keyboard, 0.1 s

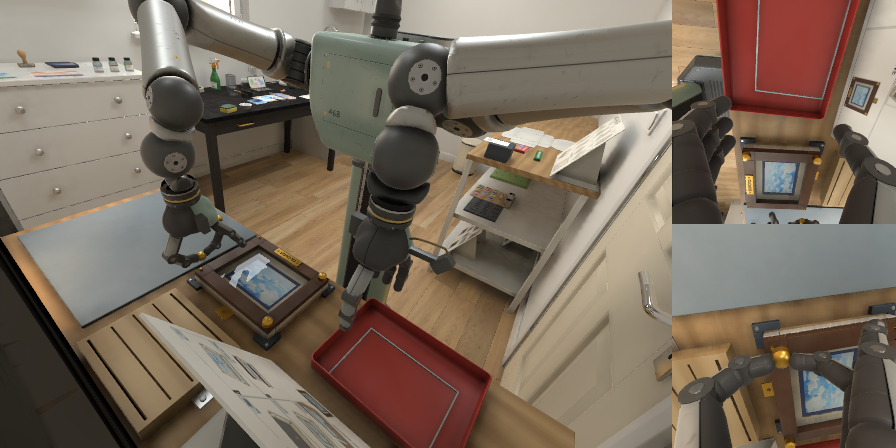R -231 435 482, 6 99 10, 63 -11 77, 12, tips 0 -17 128, 23 85 143, 0 12 130, -23 81 144. L 91 355 334, -1 100 -1, -60 -1 -80, 105, tips 0 62 145, 23 -60 147, 0 -61 146, -23 -60 147. Base. Camera 498, 6 56 83, 99 -11 0

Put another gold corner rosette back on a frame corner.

R> f4 s2 x12
